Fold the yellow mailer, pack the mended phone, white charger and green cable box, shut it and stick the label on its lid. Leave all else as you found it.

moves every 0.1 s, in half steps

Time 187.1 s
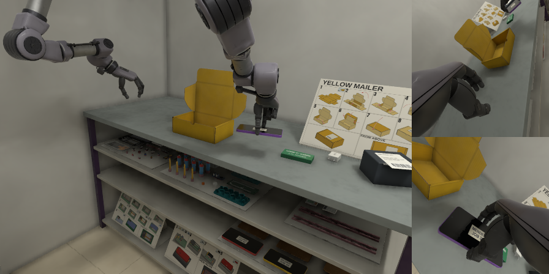C520 R545575481500600500531500595069t515502625i524586626m505586625r488543556l472540551e505486394 L411566561514597520403517484040t515480624i523426625m505425626r487425622l466425609e353512476

B496547522
B497536517
B499521510
hold
hold
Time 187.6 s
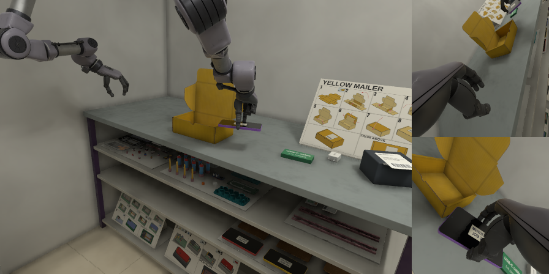C520 R532575493500600500527500596069t515502625i524586626m505586625r488543556l472540551e494486407 L395566567513597521403517480040t515480624i523426625m505425626r487425622l466425609e338512480

hold
hold
hold
hold
R480498548500510500500
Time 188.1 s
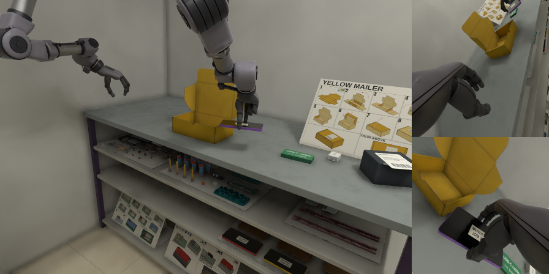C520 R533575492500600500527500596069t515502625i524586626m505586625r488543556l472540551e495486406 L396566567513597521403517480040t515480624i523426625m505425626r487425622l466425609e339512480

R457498598500518500500
R432500620500518500500t502518500
R424502607500514500500
R417506593500508500500
R410508591500504500500
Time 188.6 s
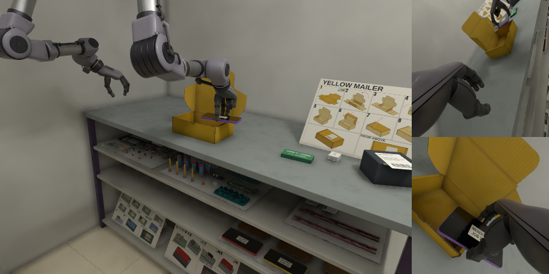C520 R516576518500600500540500592069t516502625i524586626m505586625r488543556l472540551e464514428 L395566567513597521403517480040t515480624i523426625m505425626r487425622l466425609e339512480

R405510592500504500500
R412508583500504500500
R443504552
R480502519
hold
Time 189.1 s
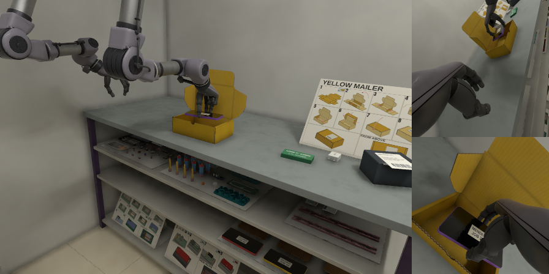C520 R498578535500600500542500591069t516502625i524586626m505586625r488543556l472540551e439520450 L395566567513597521403517480040t515480624i523426625m505425626r487425622l466425609e339512480

hold
hold
R501498498
R501512502
R504536509
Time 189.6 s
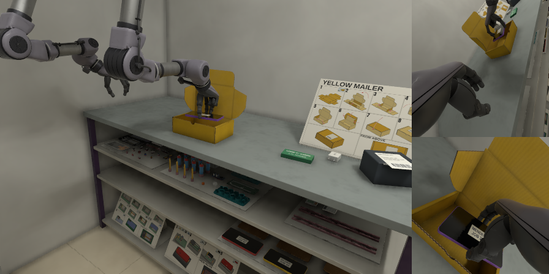C520 R498580535500600500542500591069t516502625i524586626m505586625r488543556l472540551e439520450 L395566567513597521403517480040t515480624i523426625m505425626r487425622l466425609e338512480

R504552516
R506556516
R504558514
R504558509
R503548505t500518500
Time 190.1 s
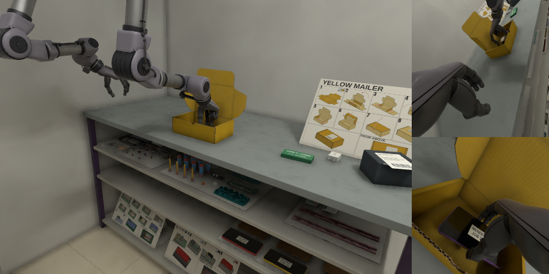C520 R499595538500600500542501591069t516502625i524586626m505586625r488543556l472540551e443522455 L395566567513597521403517480040t515480624i523426625m505425626r487425622l466425609e339512480

R501530502
R500516500
R500512500
R500508500
hold
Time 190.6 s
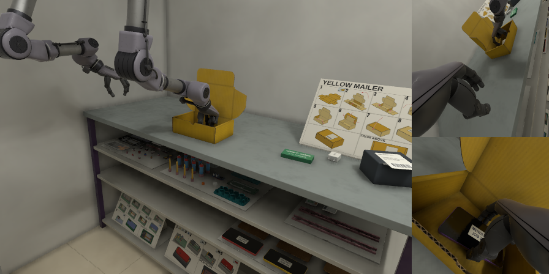C520 R499600538500600500542500591069t515502625i524586626m505586625r488543556l472540551e444522457 L395566567513597521403517480040t515480624i523426625m505425626r487425622l466425609e339512480

R500500500
hold
R500500500500502500500
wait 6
R502500501
hold
hold
hold
Rt500509501i500496500m500495500
Rt499500500i500499500m500499500
Rt500499500i500501500m500501500
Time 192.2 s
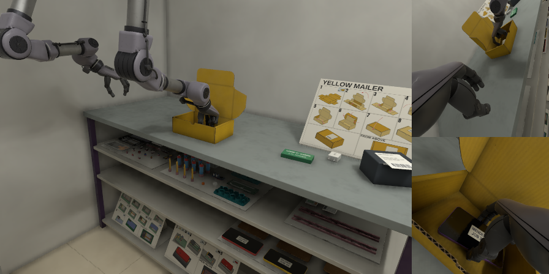C520 R500600539500600500543500591071t515500625i524586626m505586625r488543556l472540551e444522457 L395566567513597521403517480040t515480624i523426625m505425626r487425622l466425609e338512480

hold
Rt501500500i500502500m500502500
Ri500502500m500502500
Rt500496500i500505500m500506500
R500500500t500494500i501508500m500511500r500498504l500499504
Rt500495500m500511500r500499505l501498505
Rt500499500m500509500r500499505l501498506
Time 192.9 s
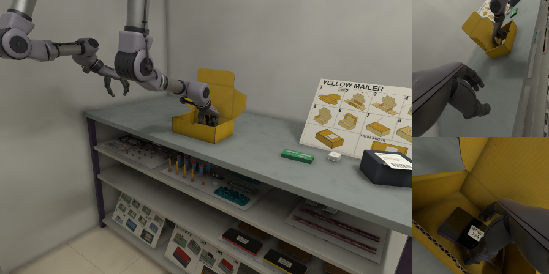C520 R500600538500600500543500591088t515493624i525595626m505597625r488542560l473538555e444522457 L395566567513597521403517480040t515480624i523426625m505425626r487425622l466425609e338512480

Rt500503500m500504500r500499505l500499504
Rr500499504l500500503
R500492500t500503500m500501500r500498504l500500502
R500478500m500500499
R497446495m500499500
